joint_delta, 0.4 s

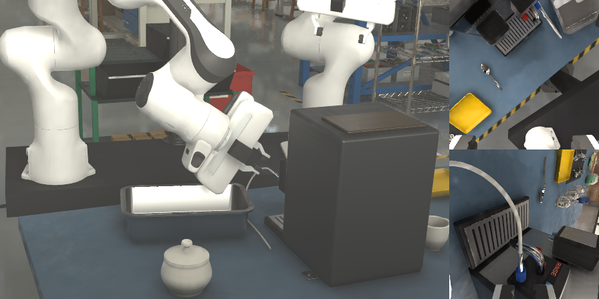R joints 1 23 31 122 83 34 -46, 558 17 147, 5 83 -56, -6 56 82, 16. L joints 44 -26 -22 129 -4 71 -191, 475 211 391, 2 -12 -99, -57 -82 9, 80. Camera 1919 -440 652, -91 26 -32, 26 96 3

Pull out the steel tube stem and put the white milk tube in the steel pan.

R519555507464529478465500
